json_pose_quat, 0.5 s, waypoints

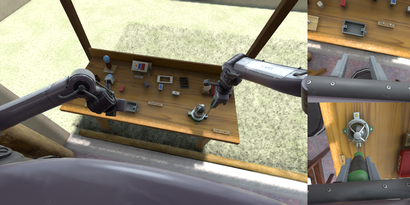R 599 -227 181, 0 0 -100, 100 1 0, 29. L 421 239 274, 42 4 -91, 10 -99 0, 44. Base. Head 11 57. Camera 125 15 843, 52 11 -84, 20 -98 0
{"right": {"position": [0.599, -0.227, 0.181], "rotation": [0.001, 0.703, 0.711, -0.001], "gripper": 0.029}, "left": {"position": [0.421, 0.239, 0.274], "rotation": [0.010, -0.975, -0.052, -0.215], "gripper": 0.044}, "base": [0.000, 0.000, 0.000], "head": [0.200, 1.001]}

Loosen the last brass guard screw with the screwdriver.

{"right": {"position": [0.550, -0.222, 0.204], "rotation": [0.001, 0.738, 0.675, -0.001], "gripper": 0.000}}
